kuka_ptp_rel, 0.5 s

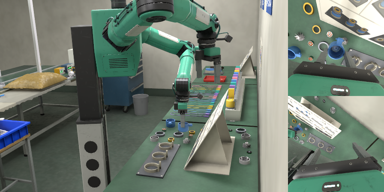R joints 134 66 -134 134 98 -75 36, 414 -303 416, 4 2 -100, 41 -91 0, 110. L joints 66 25 -114 116 -126 71 -85, 348 54 97, -1 0 -100, -12 -99 1, 55. Torso joints 835. Base. Camera 195 -1530 684, -3 96 -26, 100 2 -5

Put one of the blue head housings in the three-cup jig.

R: PTP_REL {A1 -0.02, A2 -0.12, A3 0.04, A4 0.01, A5 0.03, A6 0.03, A7 0.10}
L: PTP_REL {A1 -3.76, A2 -13.10, A3 0.53, A4 -2.28, A5 -1.63, A6 5.76, A7 7.05}
L: GRIP(45.2)
